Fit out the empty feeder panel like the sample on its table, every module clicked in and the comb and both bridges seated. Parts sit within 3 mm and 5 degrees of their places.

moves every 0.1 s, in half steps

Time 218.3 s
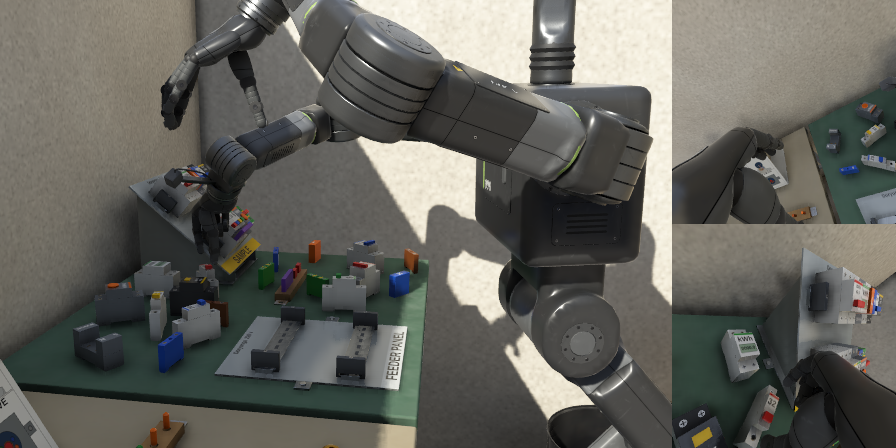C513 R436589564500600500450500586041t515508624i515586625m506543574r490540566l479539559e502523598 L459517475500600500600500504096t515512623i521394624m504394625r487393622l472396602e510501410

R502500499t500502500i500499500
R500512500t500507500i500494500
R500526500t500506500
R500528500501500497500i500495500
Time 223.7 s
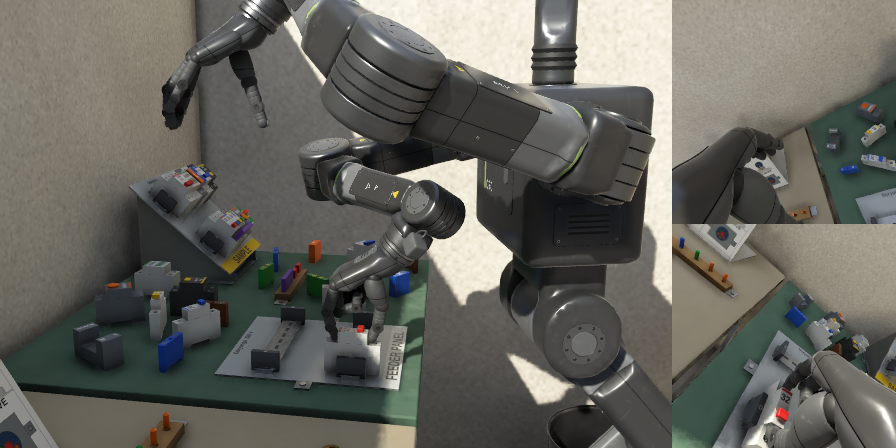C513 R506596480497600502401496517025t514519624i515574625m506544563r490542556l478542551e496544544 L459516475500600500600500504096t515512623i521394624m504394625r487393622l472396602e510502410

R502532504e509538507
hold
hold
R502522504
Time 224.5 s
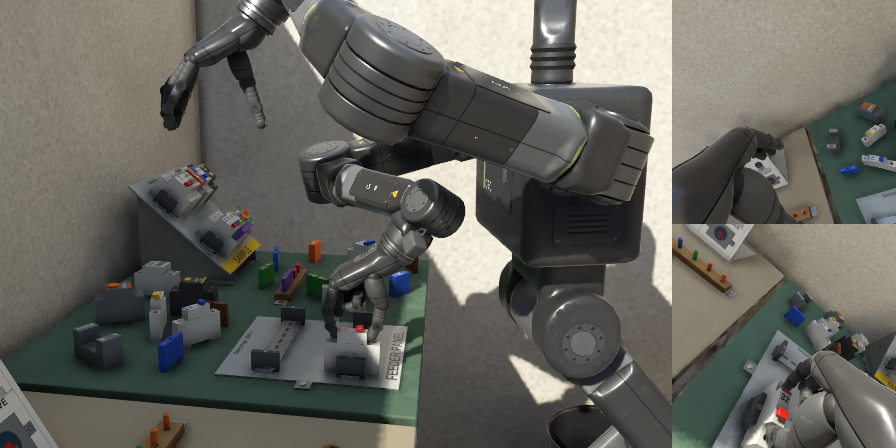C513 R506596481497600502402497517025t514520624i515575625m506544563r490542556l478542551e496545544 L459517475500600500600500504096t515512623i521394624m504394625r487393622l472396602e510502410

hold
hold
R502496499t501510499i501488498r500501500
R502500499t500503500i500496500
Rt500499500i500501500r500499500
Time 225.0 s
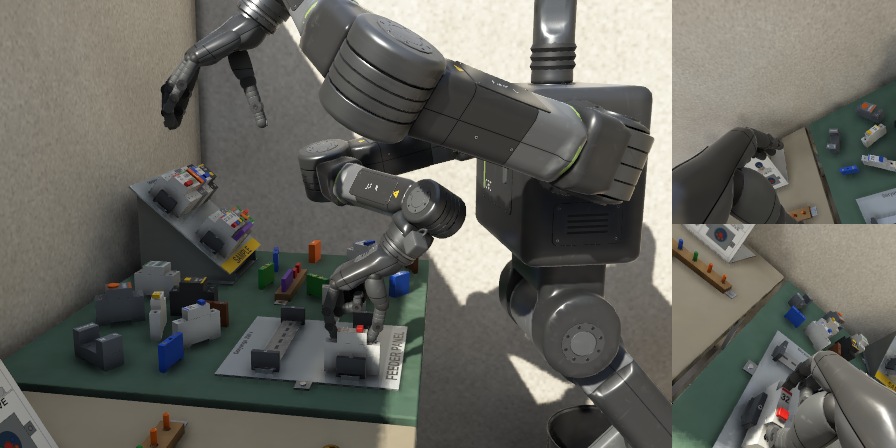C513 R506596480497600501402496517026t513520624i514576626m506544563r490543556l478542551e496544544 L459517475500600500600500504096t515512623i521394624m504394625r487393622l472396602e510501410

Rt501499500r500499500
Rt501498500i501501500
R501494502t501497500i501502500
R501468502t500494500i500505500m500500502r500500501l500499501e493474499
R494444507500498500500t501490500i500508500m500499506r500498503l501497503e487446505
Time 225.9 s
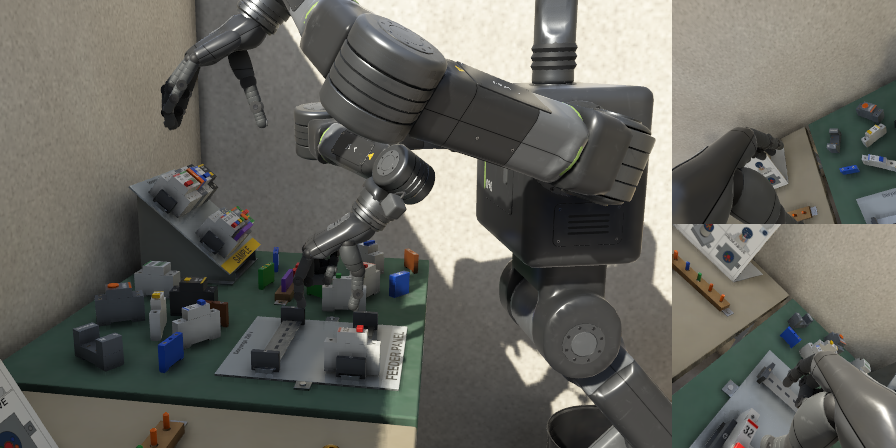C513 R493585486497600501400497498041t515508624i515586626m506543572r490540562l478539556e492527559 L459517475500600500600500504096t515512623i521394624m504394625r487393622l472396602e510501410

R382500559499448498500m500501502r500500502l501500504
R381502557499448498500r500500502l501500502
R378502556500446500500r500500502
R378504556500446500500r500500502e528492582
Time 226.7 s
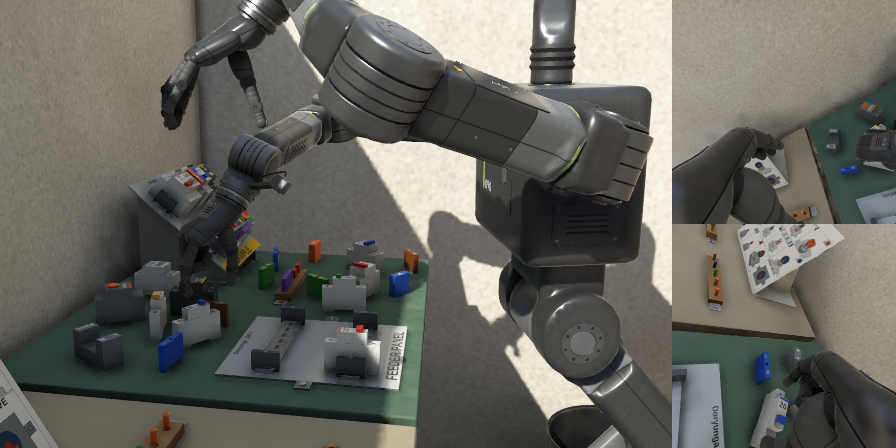C513 R446587508500600500426500433042t515507624i515586626m506544574r490540566l479539559e500524593 L459517475500600500600500504096t515512623i521394624m504394625r487393622l472396602e510501410

R469518515501486502500
R491506504500494500500
hold
hold
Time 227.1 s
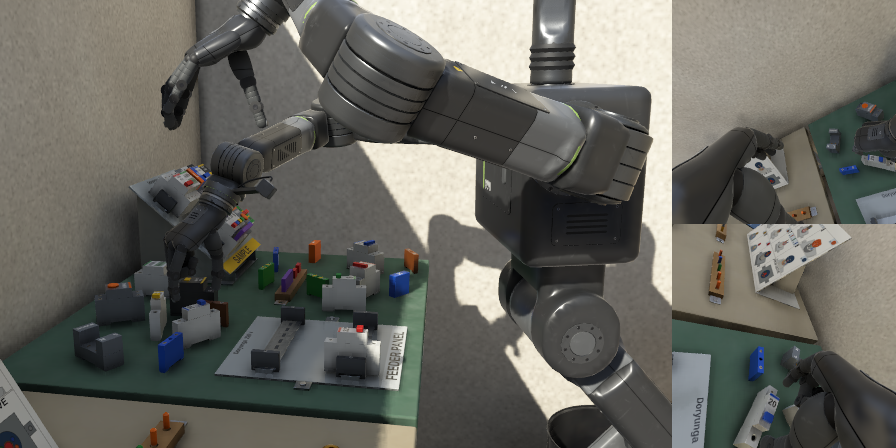C513 R441589510500600500430500428042t515507624i515586626m506544574r490540566l479539559e499526593 L459517475500600500600500504096t515512623i521394624m504394625r487393622l472396602e510501410

hold
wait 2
R504498498
hold
R504498498
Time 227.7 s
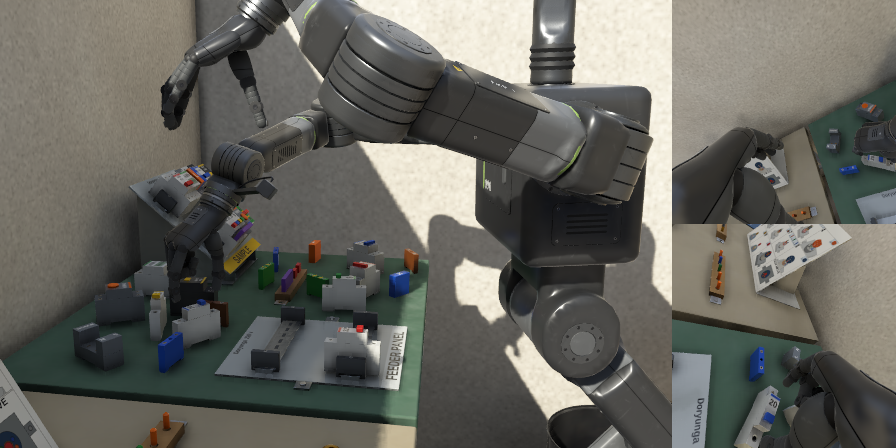C513 R442589510500600500430500428042t515507624i515586626m506544574r490540566l479539559e499526593 L459517475500600500600500504096t515512623i521394624m504394625r487393622l472396602e510502410

hold
hold
R500512500t500502500i500499500
R499524498t500505500i500496500
R502530499t500505500
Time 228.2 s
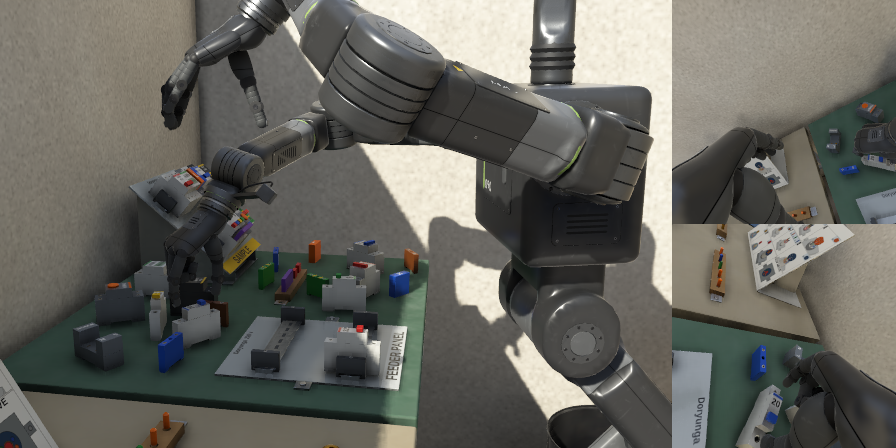C513 R441592509500600500430500428040t515509624i515584626m506544574r490540566l479539559e499528592 L459517475500600500600500504096t515512623i521394624m504394625r487393622l472396602e510502410

R502524499t500505500i500496500
R503516501t500504500i500496500
R500508500t500504500i500495500
Rt500503500i500495500
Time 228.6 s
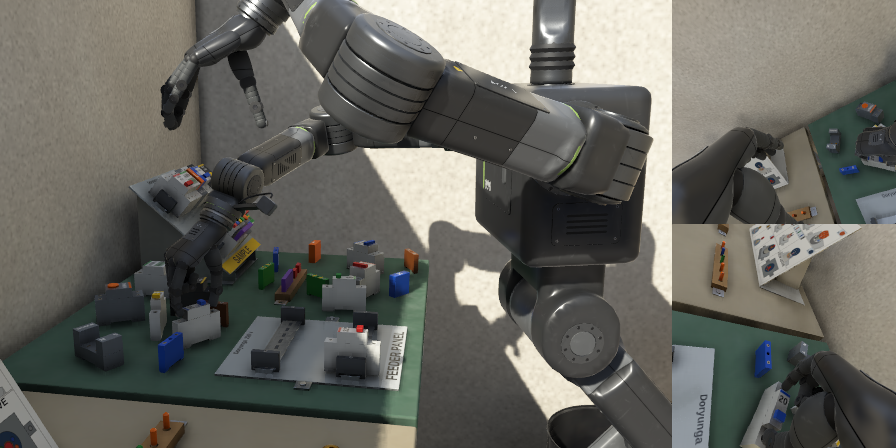C513 R441596509500600500430500428031t515515624i515579626m506544574r490540566l479539559e499530592 L459517475500600500600500504096t515512623i521394624m504394625r487393622l472396602e510502410

Rt500503500i500495500
Rt500504500i500495500
Ri500494500
Rt500501500i500497499
R504492500t501506499i501492498m500500499r500500499l500500499
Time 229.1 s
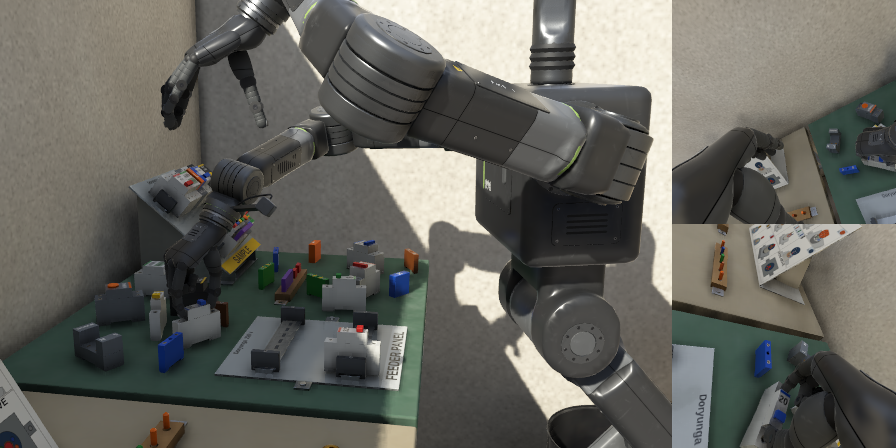C513 R441596509500600500430500428027t515517624i515574626m506544574r490540566l479539559e499530592 L459517475500600500600500504096t515512623i521394624m504394625r487393622l472396602e510501410

R504468500t501513498i501487497m500500497r500500497l500500497
R508442499t501515497i501486497l501500497
R530428489501512502500t500515497m500500497r500500497e504454509
R560430479500524500500t501515498m500500497r500500497l501501497e502452504
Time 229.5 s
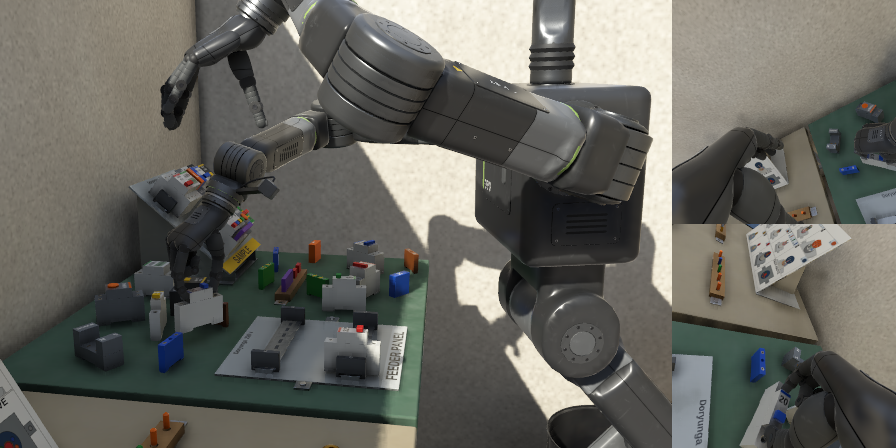C513 R444587509500600500428500431025t515518624i515573625m506544571r491540562l479539557e500525593 L459517475500600500600500504096t515512623i521394624m504394625r487393622l472396602e510501410

R592442465500536500500m500500497e500456496
R612462461502546499500m500500497r500500497l500500498
R622464455500552500500i502486497m500500497r499500497l500500498
R622468455500552500500
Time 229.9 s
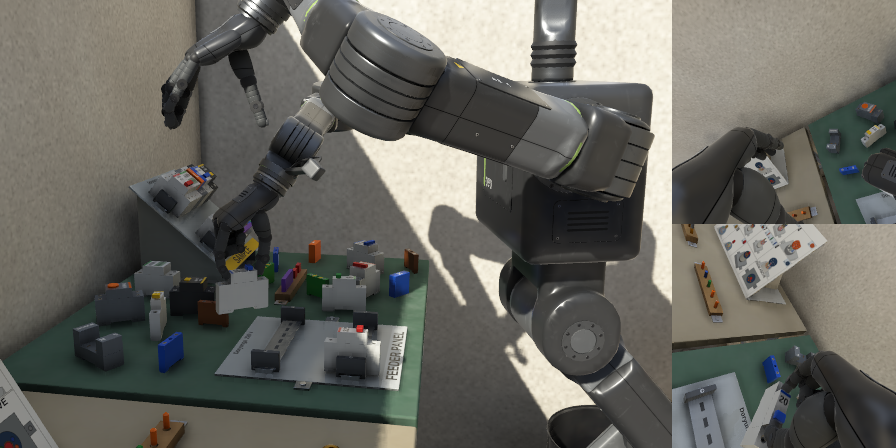C513 R465578501500600500410500456025t515518624i515573625m506544567r490540559l479539554e499518590 L459517475500600500600500504096t515512623i521394624m504394625r487393622l472396602e510501409

R622466455500550500500m500500497r500501498l500501498e475472415
R620468456499550498500e476470397
R622470455501550497500e480476376
R621472457502550499500m500501498r499501499l500501499e489468366
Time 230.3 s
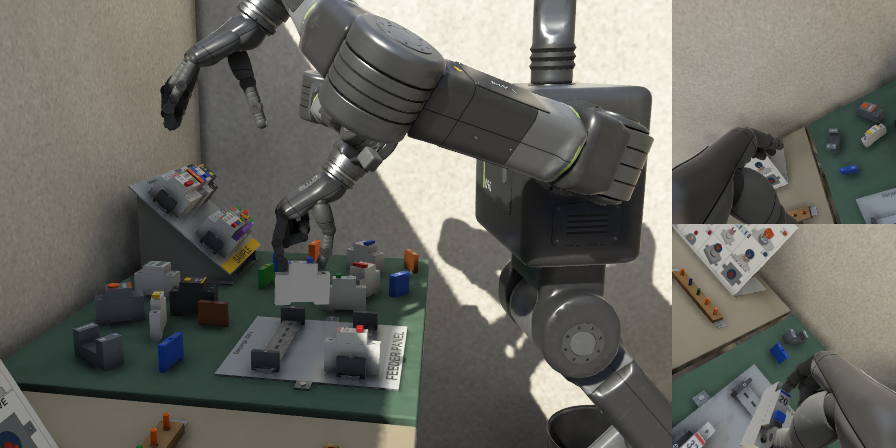C513 R490571492499600499400499491025t515518624i515573625m506544564r491541557l479540552e494512570 L459517475500600500600500504096t515512623i521394624m504394625r487393622l472396602e510502410

R604490464502542499500e499478374
R580508473502532499500e505498398
R548534484501520497500t500515497r500502499
R522544495
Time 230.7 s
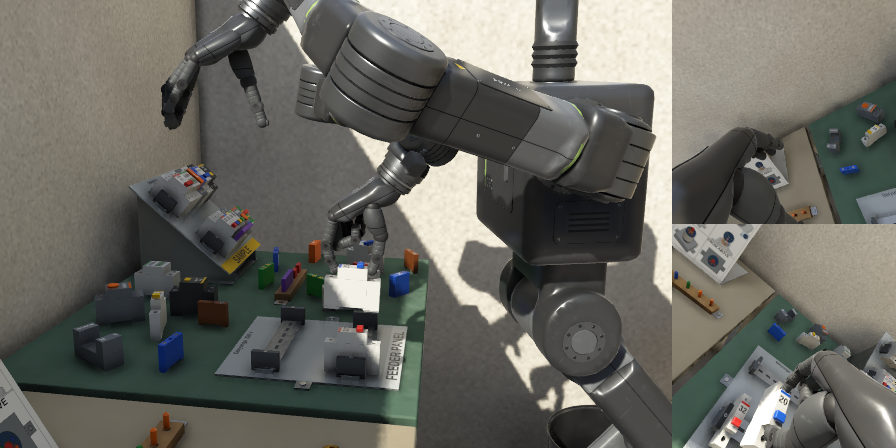C513 R506573485499600500401499515026t515518624i515573625m506545563r490542556l478541551e494511549 L459516475500600500600500504096t515512623i521394624m504394625r487393622l472396602e510501409

R507534501
hold
R503500501
hold
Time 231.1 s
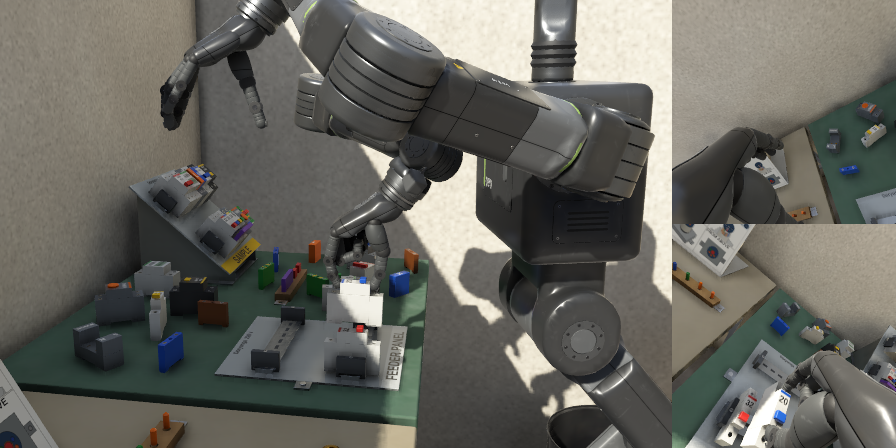C513 R507577486500600500401500515026t514518624i515573625m506545563r490543556l478541551e493514548 L459517475500600500600500504096t515512623i521394624m504394625r487393622l472396602e510501409

hold
R501500502504502498500
R498506501506504498500
R500528500504504498500e498540490
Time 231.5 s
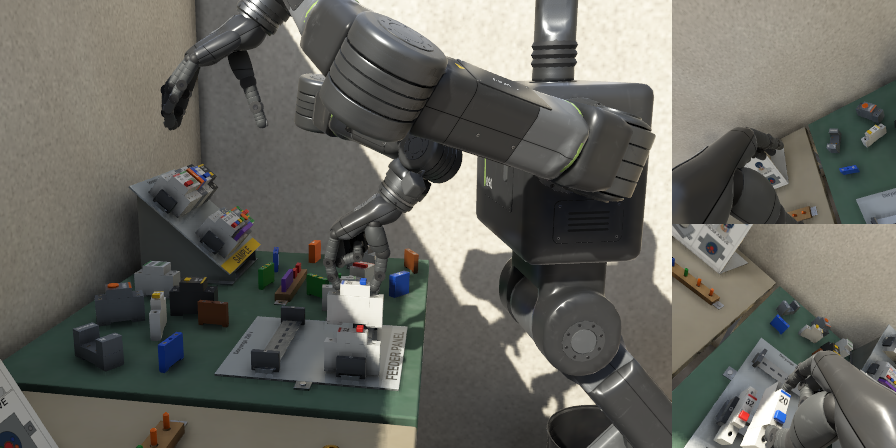C513 R507578485501600502401500517026t514518624i515573625m506545563r490543556l478541551e494515547 L459517475500600500600500504096t515512623i521394624m504394625r487393622l472396602e510501409

R501550502e497580497
R503562503e499598503
R501558502e503590507
R503542501e506566504
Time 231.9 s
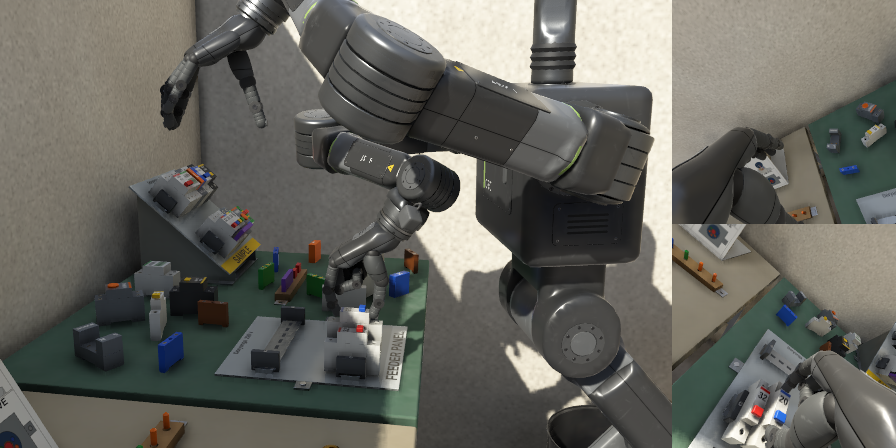C513 R507590485501600503402501518026t514518624i515573625m506545563r490543556l478541551e493532547 L459517475500600500600500504096t515512623i521394624m504394625r487393622l472396602e510501410

R502528499e505546502
R501524497e507542501
R502528499500502500500e510548502
R503530503e508538503
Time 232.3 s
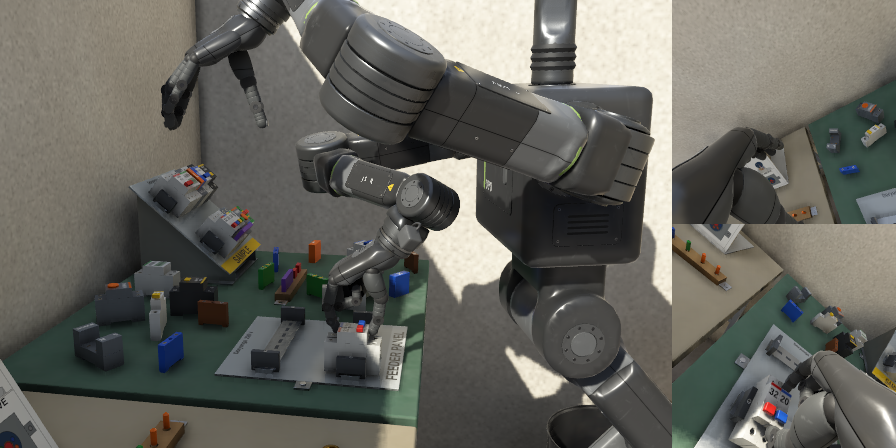C513 R506595485501600502402500518026t514518624i515573625m506545563r490543556l478541551e495542548 L459516475500600500600500504096t515512623i521394624m504394625r487393622l472396602e510501410

R503538503t503514498i502486498
R503532503
hold
R498500501500500500500
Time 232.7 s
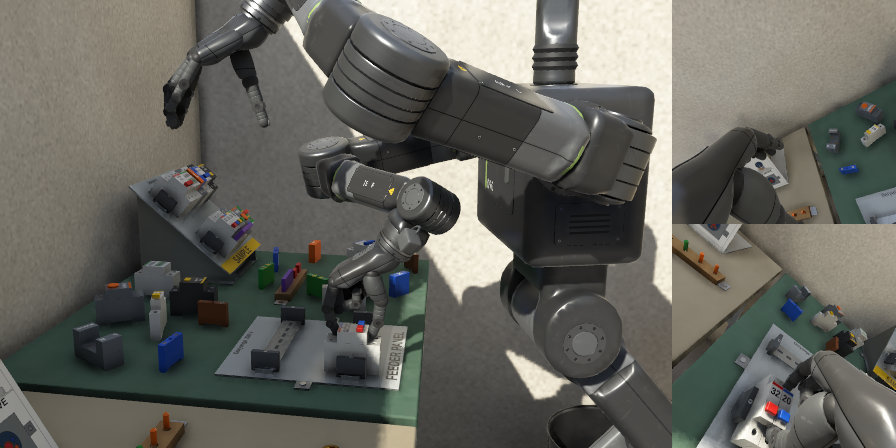C513 R506596485500600502402500519026t513518624i515573625m506545563r490543556l478541551e495544548 L460516475500600500600500504096t515512623i521394624m504394625r487393622l472396602e510502410

hold
R499502498
R502502499
hold
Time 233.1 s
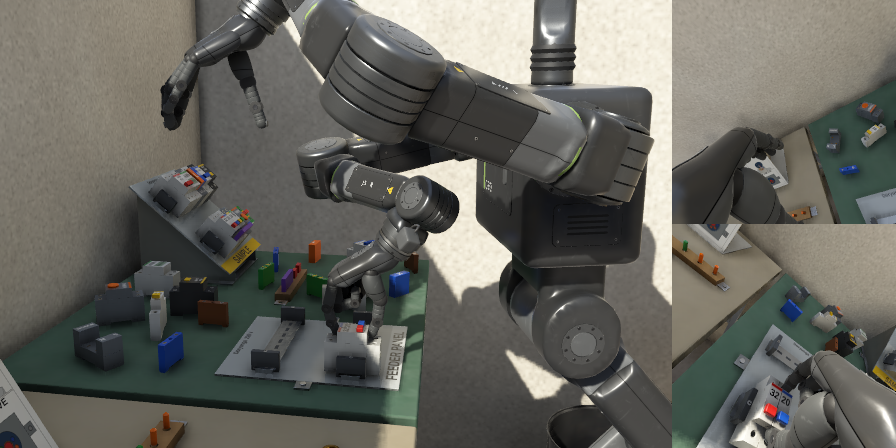C513 R506596485500600502402500519026t513517624i515572625m506545563r490543556l478541551e495544548 L459517475500600500600500504096t515512623i521394624m504394625r487393622l472396602e510502410

R502502499
R503500501
R503498501
R503496503
hold
R503494501
hold
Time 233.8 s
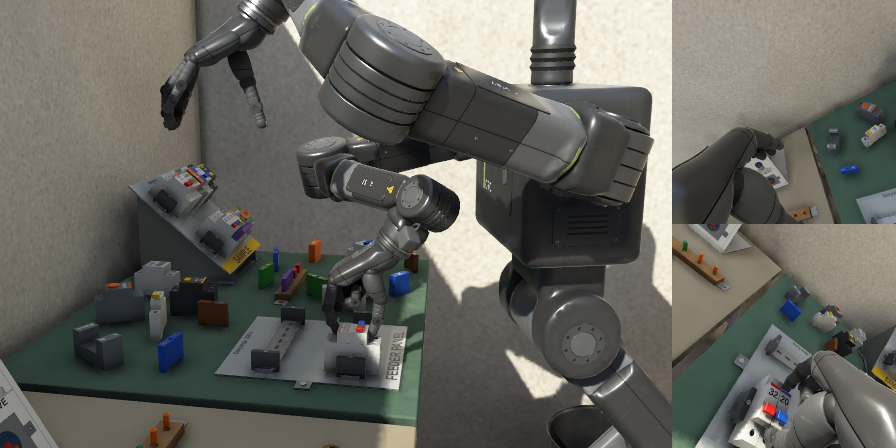C513 R506595485500600502402500519026t514517624i516572626m506545563r490543556l478541551e495544548 L459517475500600500600500504096t515512623i521394624m504394625r487393622l472396602e510502410

R501494502
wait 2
R503498501t501510498i501491498
R503500501t500502500i500498500
R501500502t500499500i500501500
R501500502t500499500i500501500
Rt500498500i500502500
R503496501t500498500i500503500
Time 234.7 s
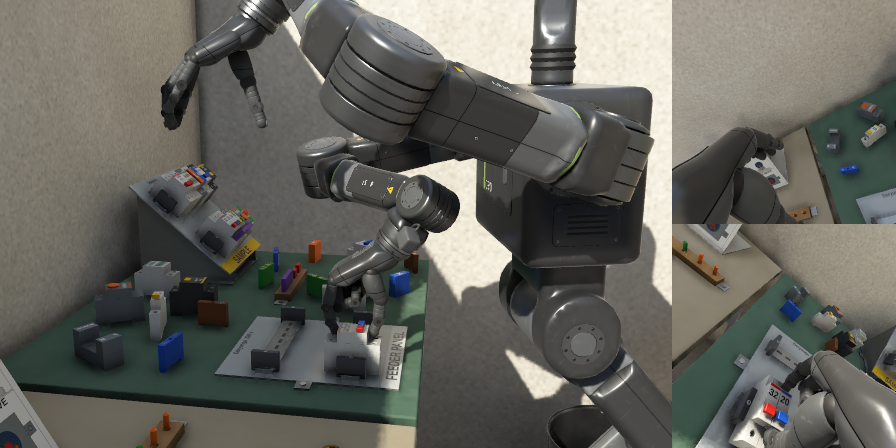C513 R506596485500600502402500519030t514515624i516574626m506545563r490543556l478541551e495544548 L459517475500600500600500504096t515512623i521394624m504394625r487393622l472396602e510502410

R501470502t501494500i500508500m500499503r500499502l500499501e495470498
R494444502500496500500t501490500i500512500m500499507r500497503l501497503e489448505
R467442503500478500500t501490500i500513500m500498507r500498506l500498505
R434460504500460500500m500499507r500499504
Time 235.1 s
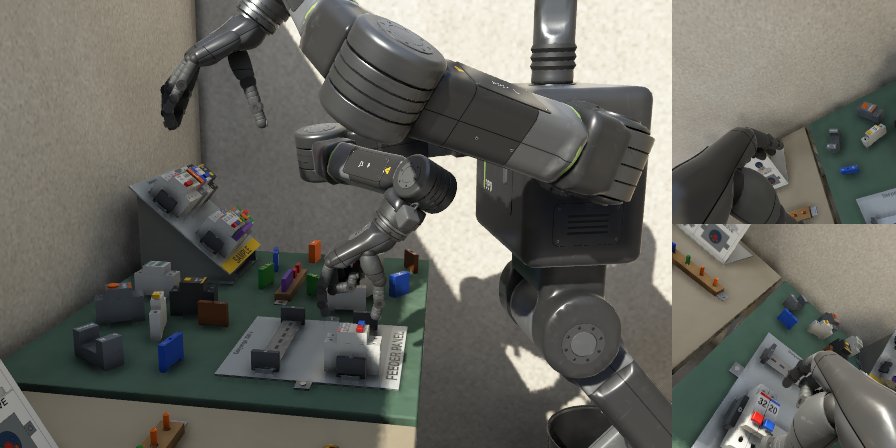C513 R503587485500600502401500512044t515506624i515587626m506543569r490540559l479539554e493535551 L459517475500600500600500504096t515512623i521394624m504394625r487393622l472396602e510502410

R407482507499446498500m500500505l500500502
R397500509497438499500r500500502l501500502
R393510509498436501500e506482597
R395514508498436501500m500500501r500500502l501500502e511488582
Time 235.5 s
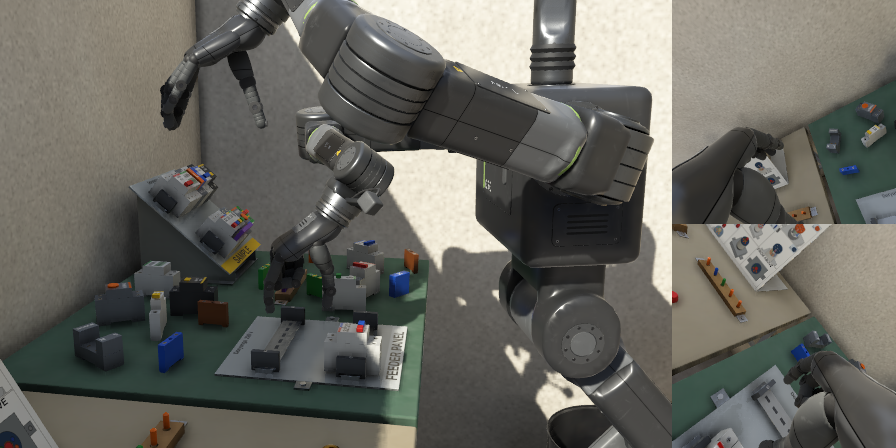C513 R483586486500600502404501471049t515503624i516590626m506543573r490540563l479539557e493529570 L459517475500600500600500504096t515512623i521394624m504394625r487393622l472396602e510502410

R396514505498436501500r500500502l500500502e512494564
R397516507497436499500r500500502
R400516505497440499500r500500502
R405516506498444501500
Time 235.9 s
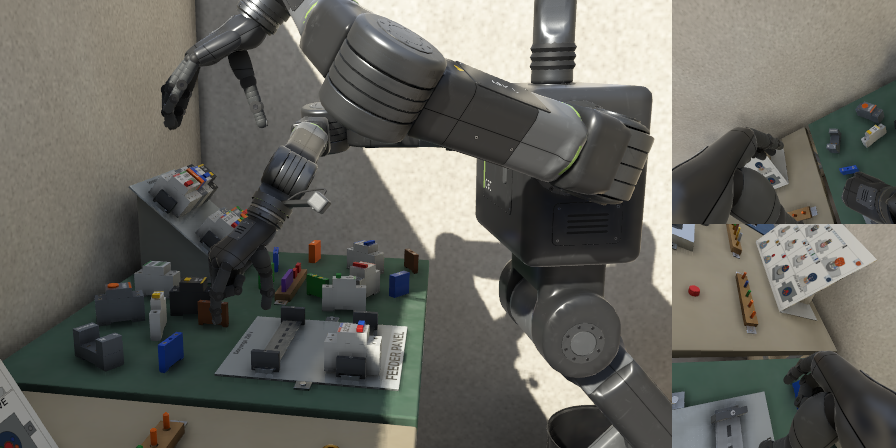C513 R461590487501600502427502432049t515503624i516590626m506543574r490540565l478539559e495528580 L459517475500600500600500504096t515512623i521394624m504394625r487393622l472396602e510501410

R411516505498446501500
R417514505498450501500
R421512503498454501500
R432520505498458501500
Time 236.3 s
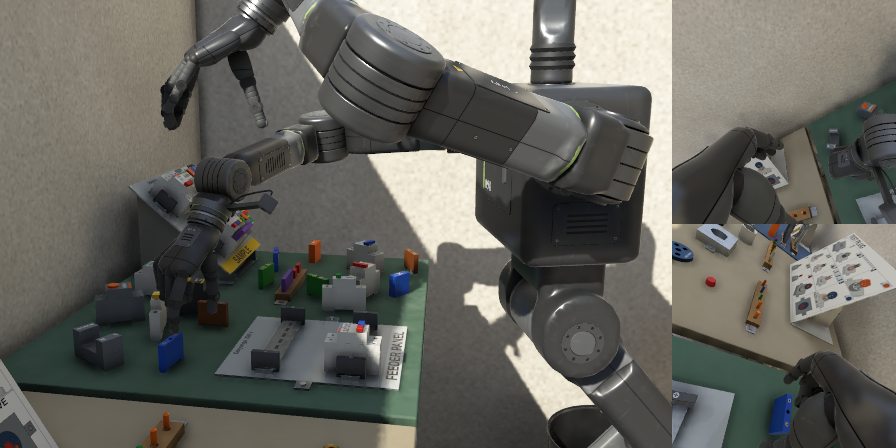C513 R443593488501600501455501411049t515503624i516590626m506543574r490540566l478539559e494533574 L459517475500600500600500504096t515512623i521394624m504394625r487393622l472396602e510501410

R451528503498466501500
R475520502
R494506501499494503500
R501496502
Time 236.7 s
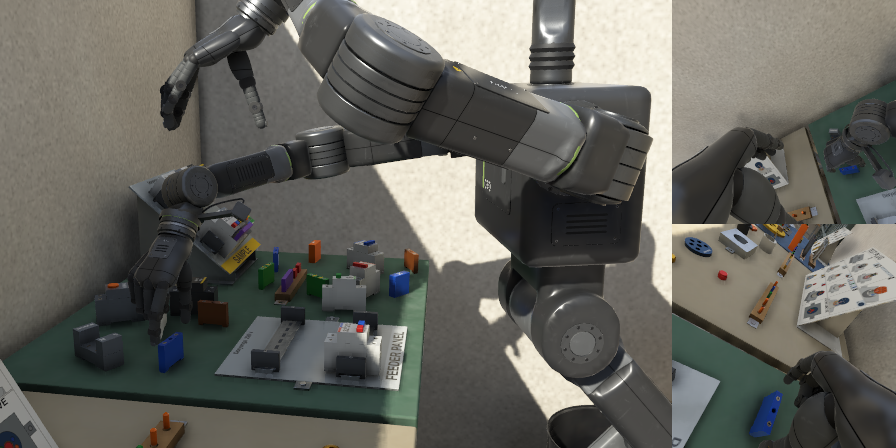C513 R436597488501600500470500405049t515503624i516590626m506543574r490540566l478539559e494539567 L459517475500600500600500504096t515512623i521394624m504394625r487393622l472396602e510501410

hold
hold
hold
hold
R502498504
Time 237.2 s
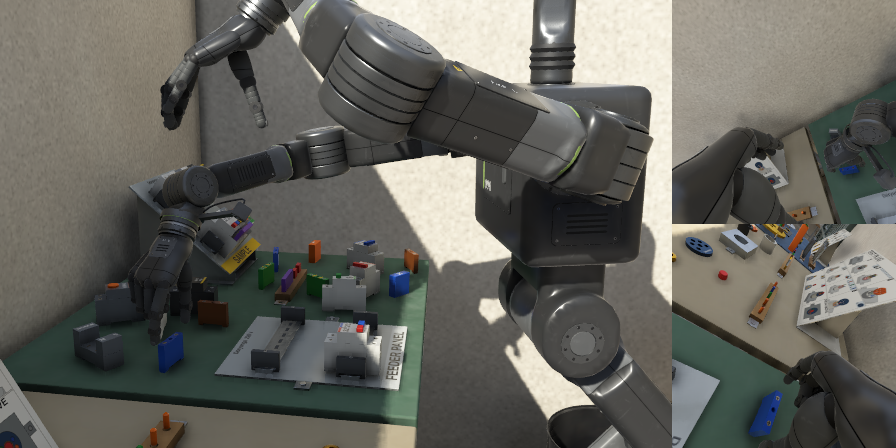C513 R436597488500600500470500405049t515503624i516590626m506543574r490540566l478539559e494539567 L459517475500600500600500504096t515512623i521394624m504394625r487393622l472396602e510501410

hold
hold
hold
R504508498t500503500i499498500
R503518497t500505500i499496500
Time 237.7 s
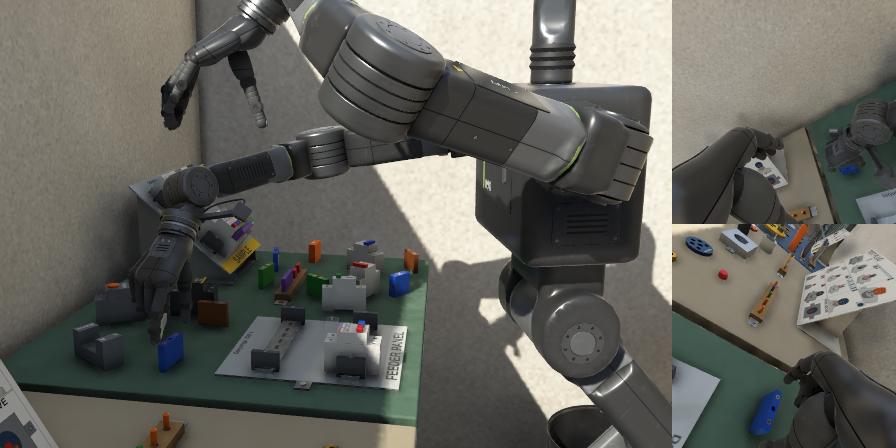C513 R436597488500600500470500405048t515503624i515590626m506543574r490540566l478539559e494539567 L459517475500600500600500504096t515512623i521394624m504394625r487393622l472396602e510501410

R501522497t500505500i500496500
R500520500t500505500i500496500
R503512501t500504500i500496500
R504506500t500504500i500496500
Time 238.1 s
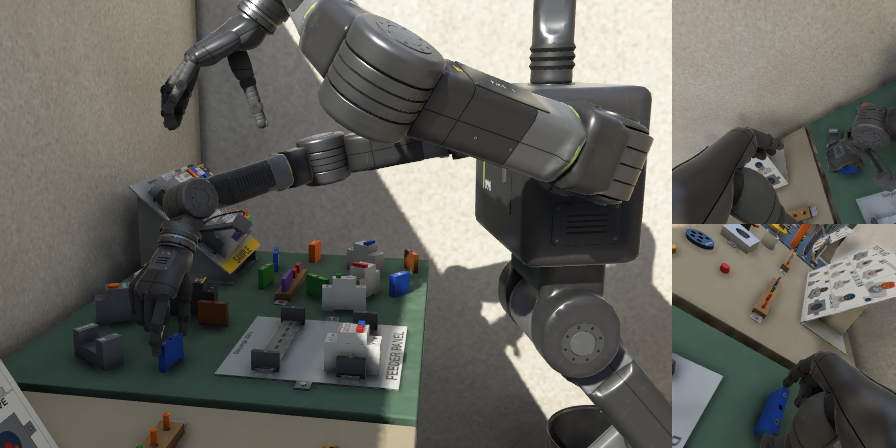C513 R435602488500600500470500405039t515510624i515585626m506543574r490540566l478539559e494542566 L459517475500600500600500504096t515512623i521394624m504394625r487393622l472396602e510501410

R503502501t500504500i500496500
Rt500504500i500496500 L503498501
Rt500503500i500496500
Rt500503500i500495500
Rt500502500i500497500
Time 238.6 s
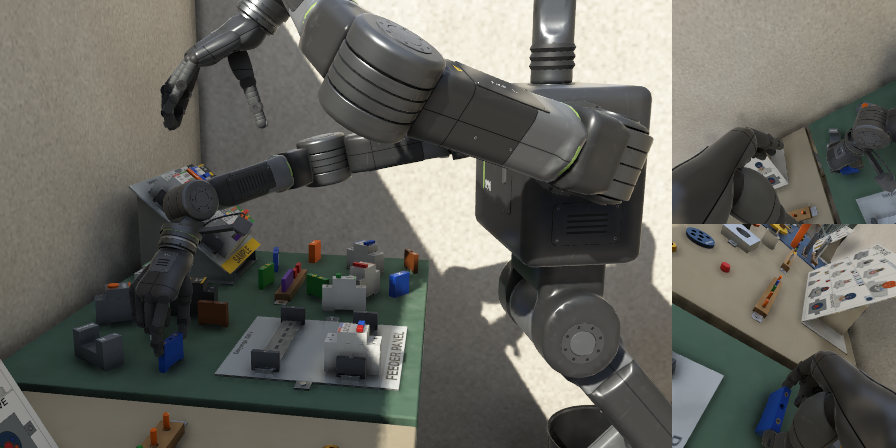C513 R436602488500600500470500405033t515513624i515579626m506543574r490540566l478539559e494542566 L459517475500600500600500504096t515512623i521394624m504394625r487393622l472396602e510501410

R503492501t501508499i501492499m500500498r500500498l501501499
R503468501t501514498i501487498m500500497r500500497l501501497e494478502
R508442503500496500500t501514498m500500497e493464509
R528434510500482500500t501516498i502485498m500500497r500500497l501500498
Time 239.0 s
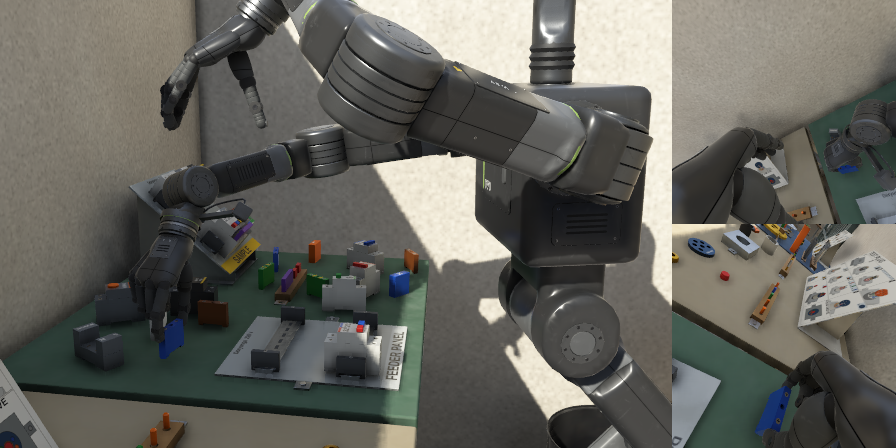C513 R437595488500600500472500404031t515515624i515579625m506543571r490540563l479540556e494538567 L459517475500600500600500504096t515512623i521394624m504394625r487393622l472396602e510501409

R556444520500466500500m500500497r500500497l500500498
R578466525500450500500m500500497l500500498
R591484531500440500500m500500497r500500497l500500498
R597496533501438497500e510510539
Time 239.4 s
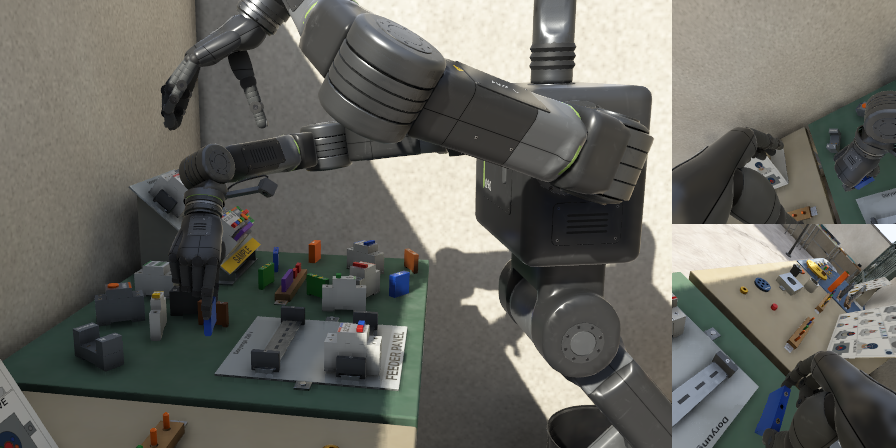C513 R453589493499600500508500400031t515515624i516579626m506543567r490540559l479540554e495537577 L459517475500600500600500504096t515512623i521394624m504394625r487393622l472396602e510501409

R598500532501438497500m500500497r500501497l500501498e510510535
R598500532499436498500e508508529
R598498532499436498500e508508525
R598498532501436497500m500501498r499501499l500501499e509506520
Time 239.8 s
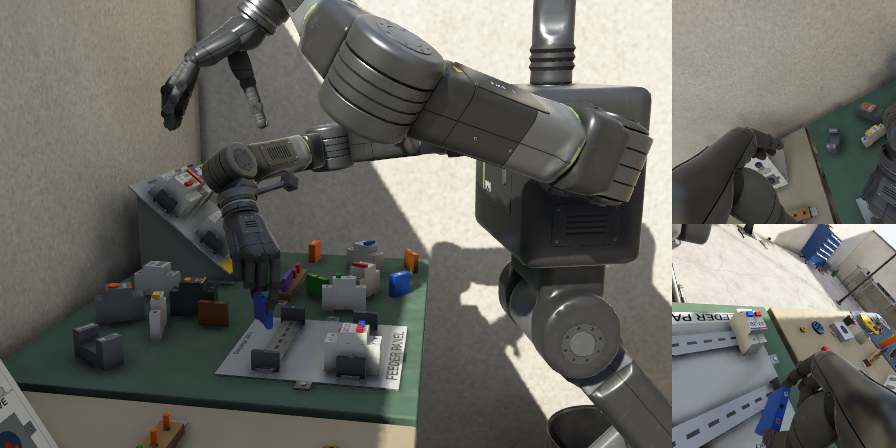C513 R473589500500600500551500414031t515515624i516579626m506543565r490541557l478541552e497538584 L459517475500600500600500504096t515512623i521394624m504394625r487393622l472396602e510502410

R598498530501436497500e506506515
R598500530499438498500e505506513
R600500531500436500500m500501499r500501499e505506511
R598498532502438499500e502502506
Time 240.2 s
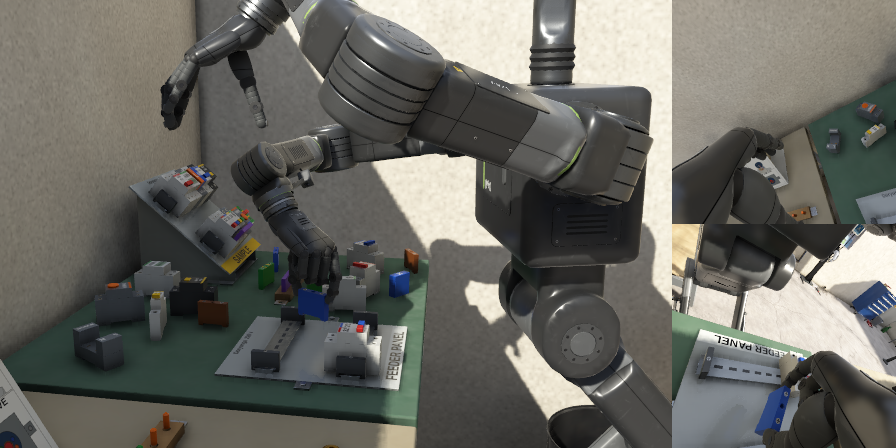C513 R493589506499600500584501445032t515515624i516579626m506545563r490542556l478542551e498539588 L459517475500600500600500504096t515512623i521394624m504394625r487393622l472396602e510502410

R598502530501438497500e502508499
R588508528501442497500e501510497
R577520524501450497500e500512496
R550536516502468499500
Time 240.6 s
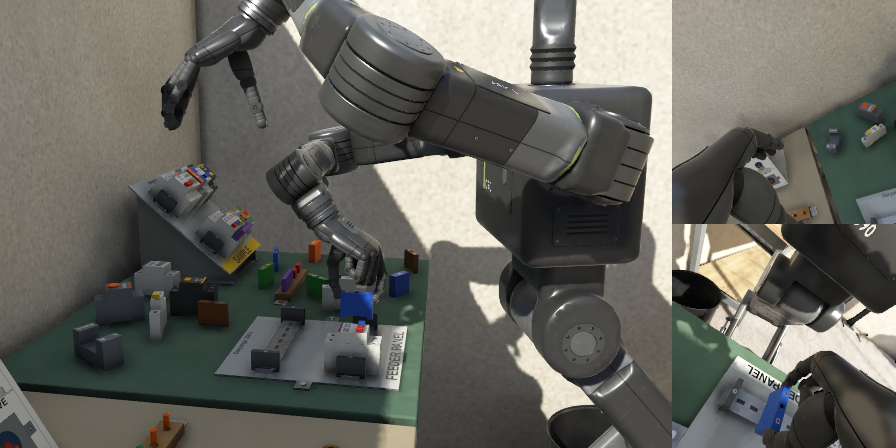C513 R510592512500600500598500481032t515515624i516579626m506545563r490543556l478542551e499541588 L459517475500600500600500504096t515512623i521394624m504394625r487393622l472396602e510502410

R525544507500486500500
R510532504
hold
R502498499500500500500
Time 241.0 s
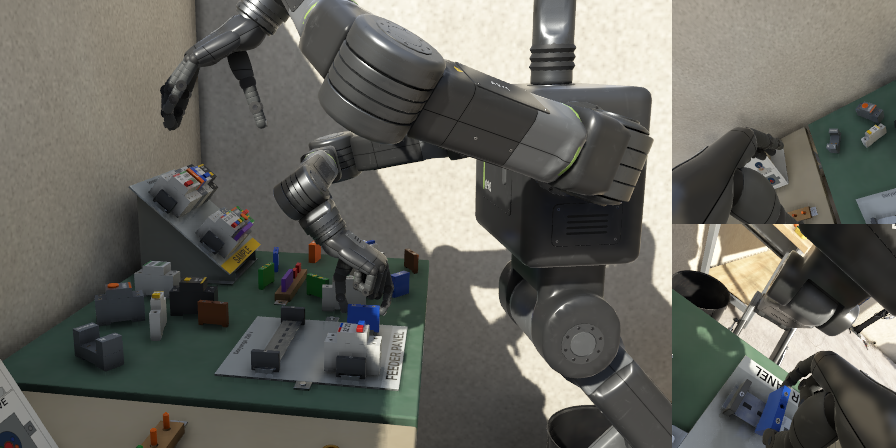C513 R512598512500600500599500484032t515515624i516579626m506545563r490543556l478542551e500544587 L459517475500600500600500504096t515512623i521394624m504394625r487393622l472396602e510502410

R502498499
hold
R501500502
R499504503497502499500
R498508501
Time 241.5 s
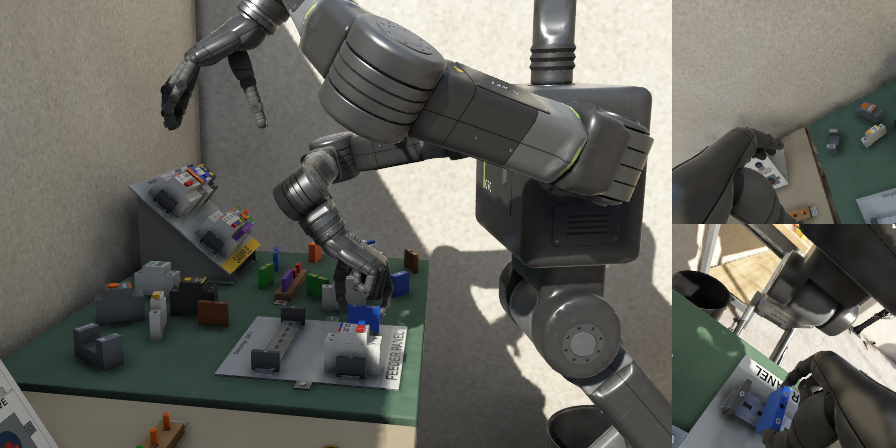C513 R511598512500600500599500484032t515515624i516579626m506545563r490543556l478542551e500545588 L459517475500600500600500504096t515512623i521394624m504394625r487393622l472396602e510502410

R500510500497500499500
R502510499
R503512501
R503510501
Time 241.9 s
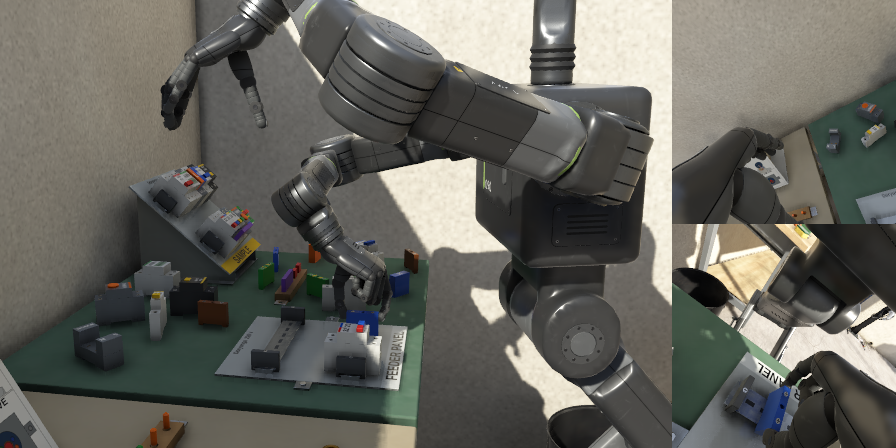C513 R511601512501600499599499483032t515515624i516578626m506545563r490543556l478542551e500546588 L459517475500600500600500504096t515512623i521394624m504394625r487393622l472396602e510502410

R503506501
hold
hold
R501500502t501508499i500492499
R501498502500502500500t500501500i500500501
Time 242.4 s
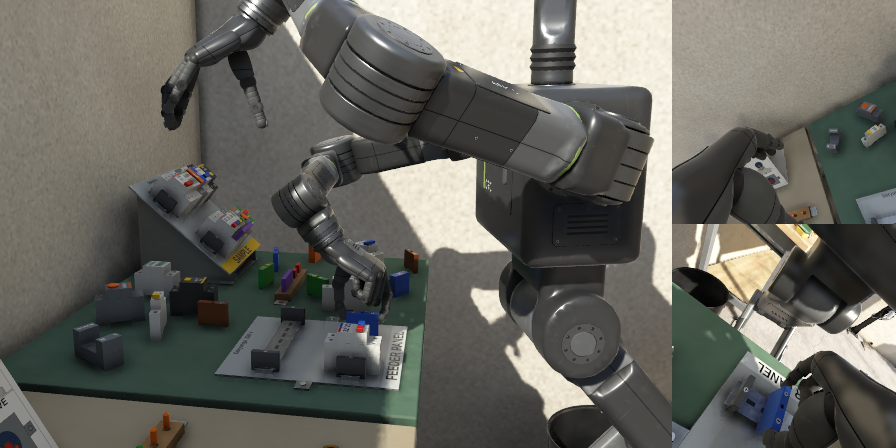C513 R511601512501600499599499483033t515515624i515579625m506545563r490543556l478542551e500546588 L459517475500600500600500504096t515512623i521394624m504394625r487393622l472396602e510502410

Rt500499500i500501500
Rt500498500i501501500
Rt500497500i500501500
R502496499t500497500i500502500
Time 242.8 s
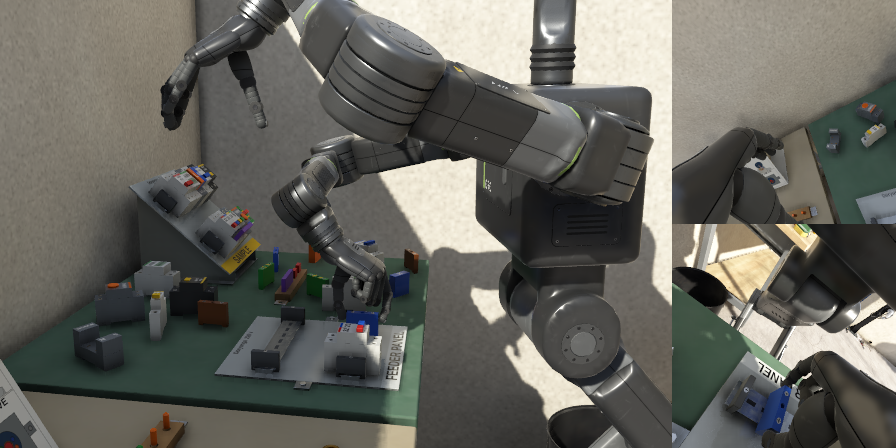C513 R511601513501600498598499483036t515512624i516581626m506545563r490543556l478542551e500547588 L459517475500600500600500504096t515512623i521394624m504394625r487393622l472396602e510502410

R502476499t500496500i500503500
R500458500m500499504r500498502l500499502
R484462503t500499500m500499506r500498506l500499503
R467480505503498501500i499501500m500500506r500500505
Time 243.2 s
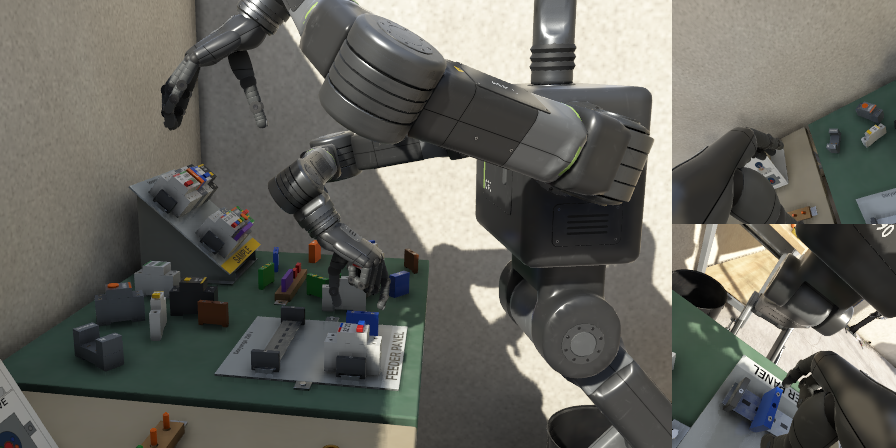C513 R509595513501600499598499483040t515509624i516584626m506544567r490541560l478541554e500544588 L459517475500600500600500504096t515512623i521394624m504394625r487393622l472396602e510502410

R459492506m500500506r500500503l501498504e493484488
R460498504503498501500m500499505r500500502
R476508504m500499504r500500502l501499503
R494516501r500500502
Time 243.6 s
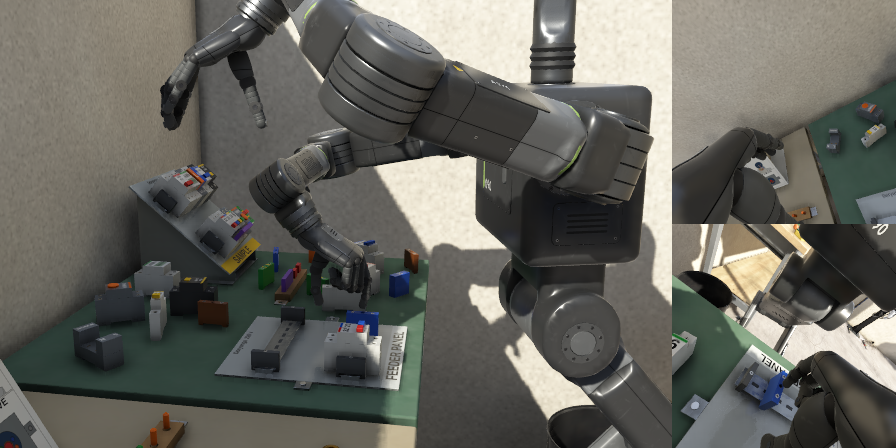C513 R502596514501600500599499484040t515509624i515584626m506543573r490541563l479539557e499542586 L459517475500600500600500504096t515512623i521394624m504394625r487393622l472396602e510501410

R501518502r500500502l500500502
R503516501m500500501r500500502
R503518501
R501524502i501498500r500499501l500500501
